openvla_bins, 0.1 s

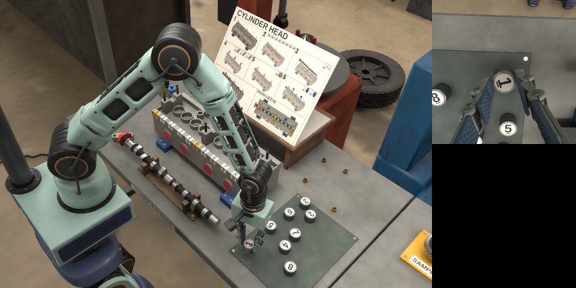R 94 276 1200, 1 71 71, -87 -35 36, 34. Base. Camera 1120, 0 -70 -71

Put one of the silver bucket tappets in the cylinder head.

123 113 129 128 137 136 1 128 128 128
